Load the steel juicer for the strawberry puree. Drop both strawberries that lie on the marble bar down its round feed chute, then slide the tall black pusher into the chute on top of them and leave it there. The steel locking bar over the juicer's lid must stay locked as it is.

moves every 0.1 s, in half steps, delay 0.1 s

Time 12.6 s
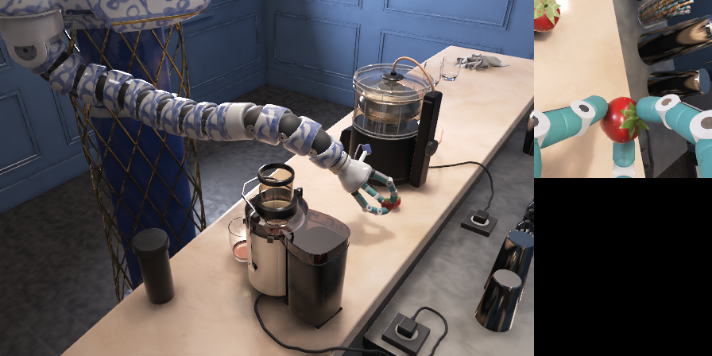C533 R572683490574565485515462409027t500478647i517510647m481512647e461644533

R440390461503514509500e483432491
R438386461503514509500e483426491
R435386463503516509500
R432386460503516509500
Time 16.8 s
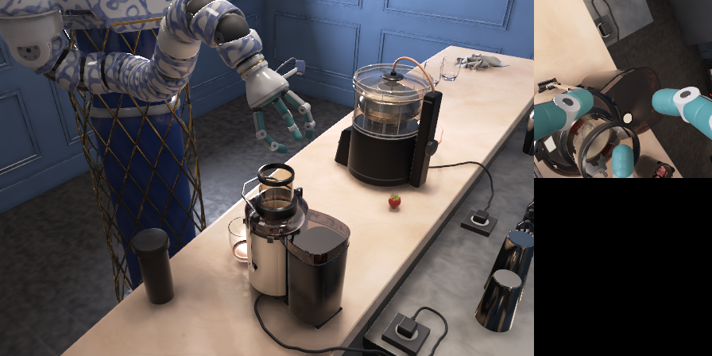C533 R517618461553578467490468406052t500466647i529517647m471517647e444602525

R579558574497476491500e517548533
R575570570497478491500e508556534
R572574567497480491500e509562528
R566582564499480492500e508564522
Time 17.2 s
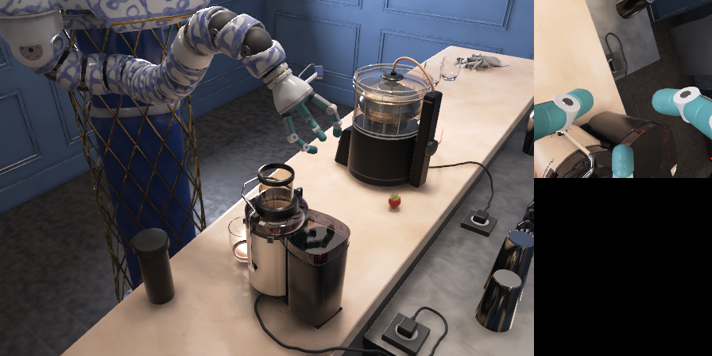C533 R530627472559576473500467406052t500466647i529517647m471517647e447608529

R567586562499480492500e507568517
R565590562500478490500e505568517
R565586562498478489500
R563588561498478489500
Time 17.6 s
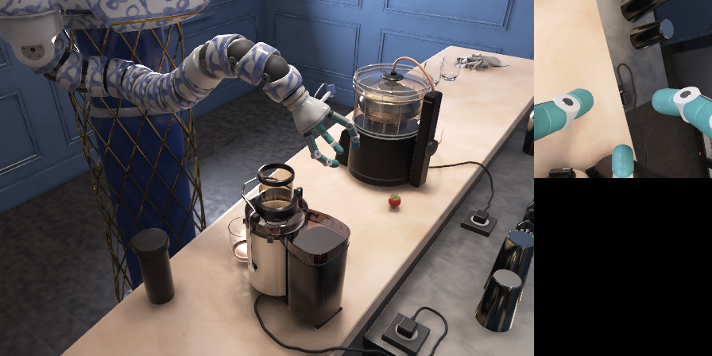C533 R544645485567572482512466407052t500466647i529517647m471517647e449623534

R563588561498480489500
R560590563500480490500
R560590563500480490500
R556592562500480490500
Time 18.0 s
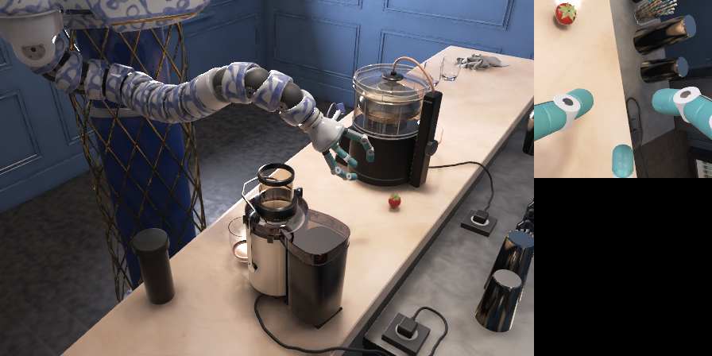C533 R555658494572569489520464409052t500466647i529517647m471517647e451632536

R558590563498480487500
R554586562498480487500
R553582560498482487500
R542570550500484490500
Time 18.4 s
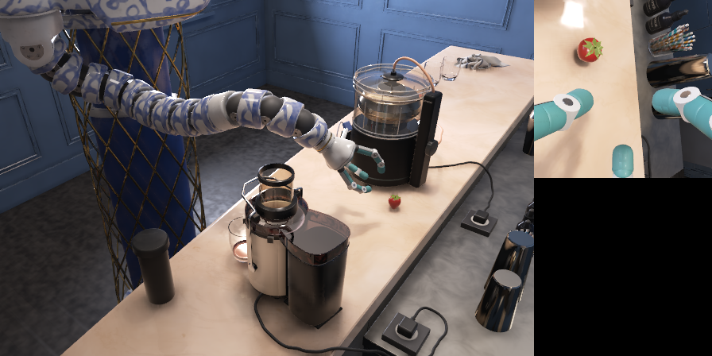C533 R565675505577564498529462412052t500466647i529517647m471517647e454645537

R532554538499488492500
R518530523
hold
hold
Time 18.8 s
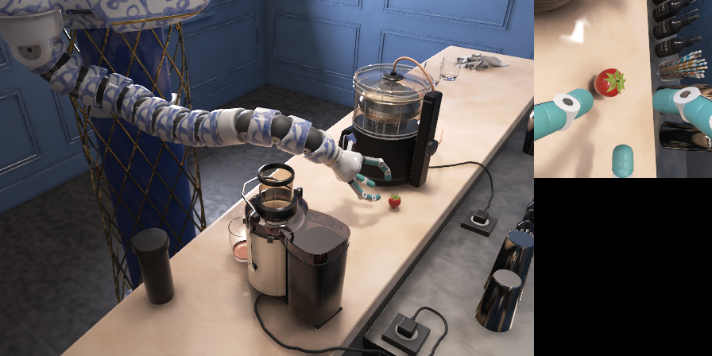C533 R572686513580560504534460415052t500466647i529517647m471517647e456653538

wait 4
R498496502
hold
hold
hold
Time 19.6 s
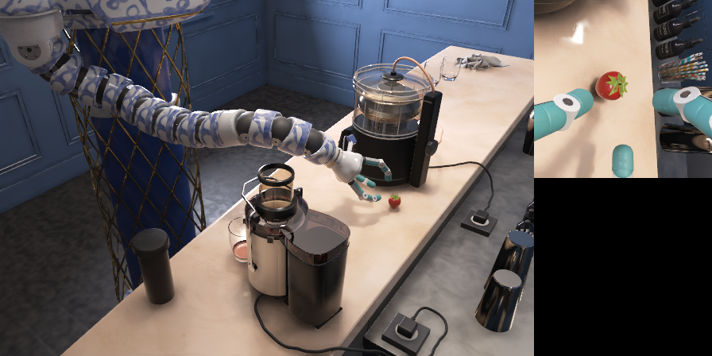C533 R572686513580560504534460415052t500466647i529517647m471517647e456654538

R517512505e521488510
R537526506e538476515
R553544509e550468515
R557554512
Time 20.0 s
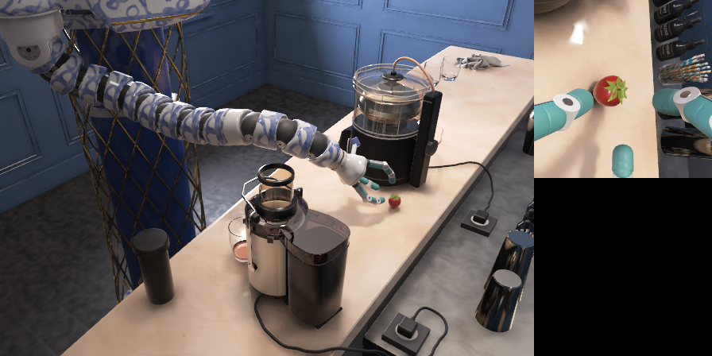C533 R577689513580560504534460415052t500466647i529517647m471517647e459652539

R549552508
R537548506
R522528504
hold
